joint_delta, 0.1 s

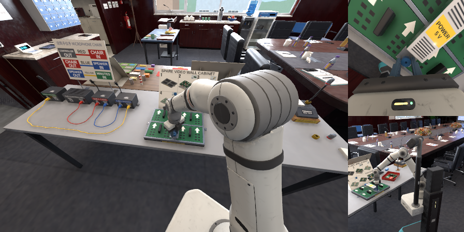R joints -57 27 107 0 46 -17, 335 428 853, 0 0 -100, 96 -28 0, 27. Torso joints 395. Base. Camera -10 195 1428, 58 39 -71, 56 -83 0

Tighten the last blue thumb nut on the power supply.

R501500500504497802473 B500500500
